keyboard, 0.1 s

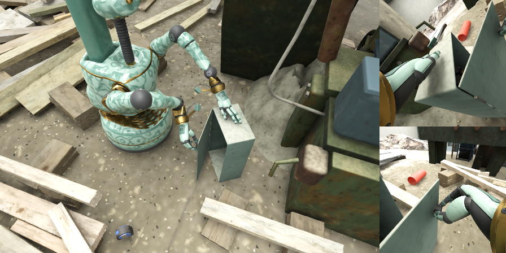R 20 827 520, 60 76 -24, -36 -1 -93, 5, tips 13 26 104, 13 49 105, 5 38 53. L 147 788 660, 10 99 -12, -60 16 78, 25, tips 46 -87 62, 22 -120 80, 5 -130 83. Camera 1131, -1 80 61, 100 1 0

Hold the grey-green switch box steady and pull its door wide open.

R> x5 thumb -1 -5 2 index -1 5 3 L> a1 r2 x3
